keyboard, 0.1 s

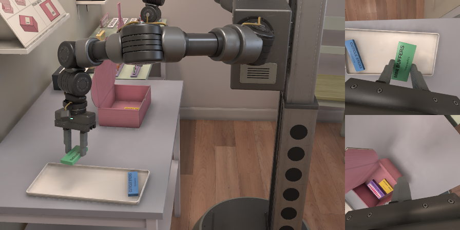R -147 648 1812, -25 96 -14, 56 26 79, 0. L -298 686 1163, -6 98 -16, -94 -1 34, 39. Base. Camera 798, -1 44 90, 100 2 0

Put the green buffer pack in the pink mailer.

L> d6 r2 w18 e5 x2
